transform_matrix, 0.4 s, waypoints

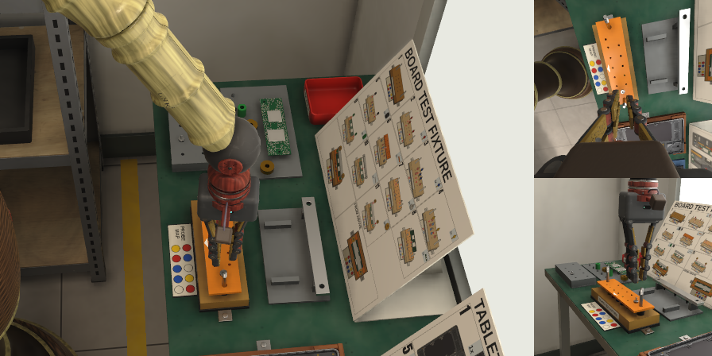R 443 -336 128, 0 0 -100, 77 -63 0, 14. Camera -51 -949 1386, 41 44 -80, 79 -61 7
matrix: 0.633 0.774 -0.004 0.443 0.774 -0.633 0.002 -0.336 0.000 -0.004 -1.000 0.128; gripper: 0.014

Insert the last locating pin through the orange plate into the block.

matrix: 0.632 0.775 -0.007 0.466 0.775 -0.632 0.006 -0.282 0.001 -0.010 -1.000 0.153; gripper: 0.019
